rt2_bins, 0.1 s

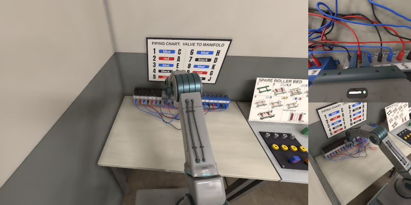R 728 20 50, 19 -2 -98, 11 99 0, 12. Base. Camera 6 148 707, 75 -2 -66, -2 -100 0

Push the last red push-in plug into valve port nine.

0 131 128 128 128 128 128 255 128 128 128
